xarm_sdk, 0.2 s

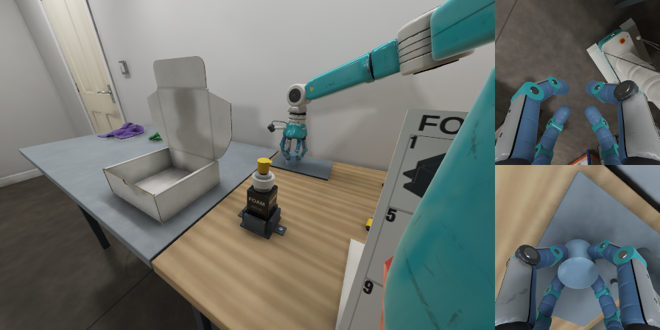R 426 -602 44, 1 1 -100, 3 -100 -1, 37, tips 0 -23 123, 24 0 123, 0 27 123, -26 0 123. L 420 200 258, -1 0 -100, 16 -99 0, 30, tips 0 21 123, 21 0 123, 0 -22 123, -21 0 123. Base. Head -46 26. Camera 141 -66 292, 63 -64 -44, -72 -70 0
right.set_servo_cartesian([426.2, -602.1, 43.6, -179.4, -0.5, 1.5])
right.set_gripper_position(247)
right.move_thumb(0.0, -23.2, 123.3)
right.move_index(23.7, 0.0, 123.2)
right.move_middle(0.0, 26.9, 123.4)
right.move_ring(-26.0, 0.0, 123.5)
left.set_servo_cartesian([419.9, 200.1, 258.1, -179.9, 0.3, 9.3])
left.set_gripper_position(200)
left.move_thumb(0.0, 21.4, 122.8)
left.move_index(21.4, 0.0, 123.4)
left.move_middle(0.0, -21.6, 123.2)
left.move_ring(-21.4, 0.0, 123.3)
base.move(0.0, 0.0, 0.0)
head.move(-45.7, 26.3)

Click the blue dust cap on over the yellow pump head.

right.set_servo_cartesian([425.5, -602.2, 45.2, -179.4, -0.5, 1.5])
right.set_gripper_position(146)
right.move_thumb(0.0, -17.1, 120.6)
right.move_index(15.4, 0.0, 119.8)
right.move_middle(0.0, 18.0, 120.6)
right.move_ring(-18.0, 0.0, 120.9)
left.set_servo_cartesian([419.9, 200.2, 258.2, -179.9, 0.3, 9.3])
left.set_gripper_position(201)
left.move_thumb(0.0, 20.9, 123.0)
left.move_index(21.6, 0.0, 123.6)
left.move_middle(0.0, -21.7, 123.4)
left.move_ring(-21.6, 0.0, 123.2)
